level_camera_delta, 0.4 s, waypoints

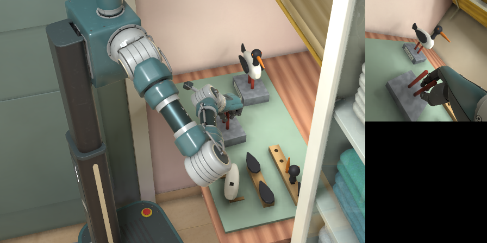R 112 1381 1431, 7 99 11, 72 -13 69, 7, tips 14 35 125, 25 59 127, 6 57 125, -10 43 56, -22 42 51. Base. Camera 2290, -2 70 71, 100 3 0

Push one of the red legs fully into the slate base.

R500498500500500500513t500493500i499506499m500508500r500498508l501498506 B500500500
